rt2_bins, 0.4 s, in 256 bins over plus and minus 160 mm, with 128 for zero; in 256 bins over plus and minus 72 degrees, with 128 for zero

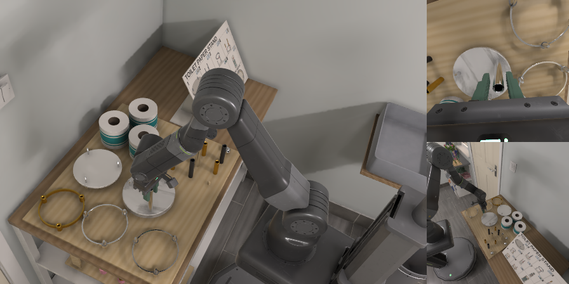R 508 103 878, 0 0 -100, 0 100 0, 30. Base. Camera 39 702 2066, 27 -58 -76, -83 -54 11

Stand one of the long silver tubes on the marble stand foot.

0 128 128 142 128 128 128 185 128 128 128
